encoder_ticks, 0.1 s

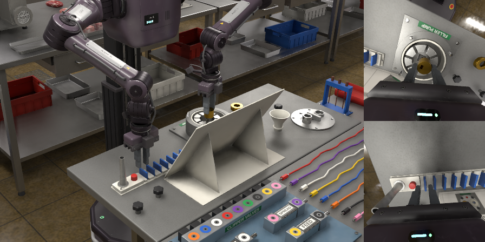R joints 94 58 -124 96 -59 -1 127, 459 -337 67, 1 0 -100, -1 100 0, 21. L joints 93 21 -114 110 -68 -5 -166, 381 51 107, 0 0 -100, -29 96 0, 37. Torso joints 844. Base. Camera 1596 -1192 1013, -65 59 -49, 67 75 1
3121,2705,640,3135,1371,2037,3488,21,3110,2282,751,3294,1280,1992,165,37,844,0,0,2048

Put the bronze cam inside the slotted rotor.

3116,2701,639,3130,1376,2038,3481,21,3111,2285,751,3296,1281,1993,161,1,844,0,0,2048
